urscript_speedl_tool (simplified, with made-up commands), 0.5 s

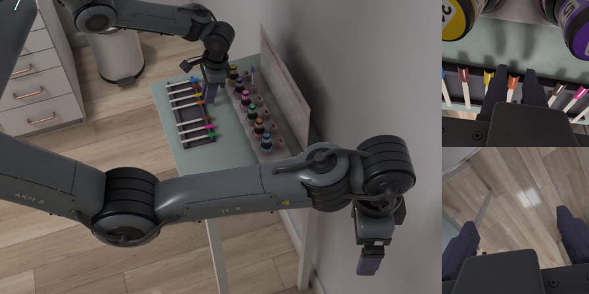R 176 806 415, 0 100 0, -7 0 -100, 94. L -120 1130 1061, -23 97 -6, 25 0 -97, 21. Base. Camera 1162, -6 79 61, 100 7 0

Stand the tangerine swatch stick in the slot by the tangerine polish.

right: speedl(in_tool([0.000, 0.000, 0.000, 0.00, 0.00, 0.00]), a=5)
right: rq_move(0)
left: speedl(in_tool([0.006, 0.000, 0.026, 0.01, 0.00, 0.00]), a=5)
left: rq_move(198)
set_base([0.000, 0.000, 0.000])
